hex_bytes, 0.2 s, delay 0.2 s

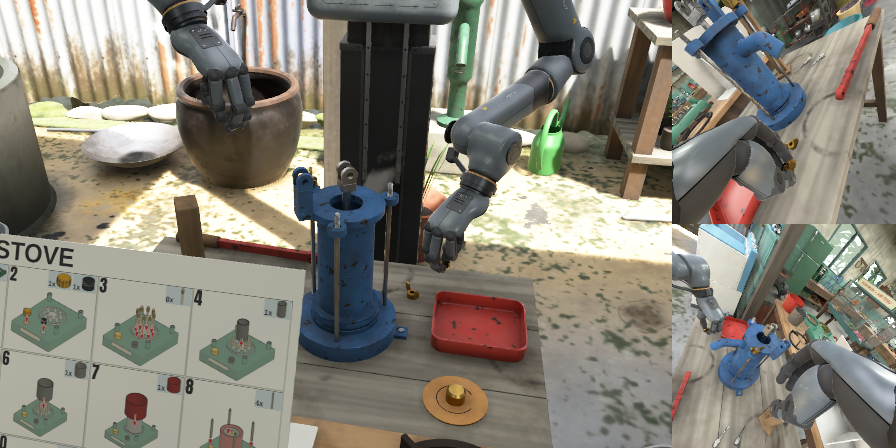R -161 342 885, 1 100 0, 69 0 -73, 23, tips 17 27 123, 25 66 124, 6 67 124, -13 40 66. L 192 629 927, 1 100 -1, 73 0 68, 8, tips 17 -34 123, 25 -59 124, 6 -58 124, -14 -43 56. Base. Camera 685, 0 51 86, 100 0 0

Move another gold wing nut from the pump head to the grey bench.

800800800800800800C328008008008008008008008008008008008008047FC896800800800FFF800800800800800800800800800800800800800800800
